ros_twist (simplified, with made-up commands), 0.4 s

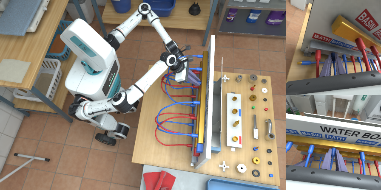R 629 100 1089, 63 10 -77, 15 -99 -1, 15. L 604 249 873, 71 -39 -59, 12 -76 64, 15. Base. Camera 607 -512 2159, -20 38 -90, 95 31 -8

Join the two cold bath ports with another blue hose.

right_twist: {linear: {x: 0.001, y: 0.000, z: 0.000}, angular: {x: 0.01, y: -0.01, z: 0.00}}
right_gripper: {position: 0.028}
left_twist: {linear: {x: -0.001, y: 0.000, z: 0.000}, angular: {x: 0.00, y: 0.00, z: 0.01}}
left_gripper: {position: 0.028}
cmd_vel: {linear: {x: 0.000, y: 0.000}, angular: {z: 0.000}}
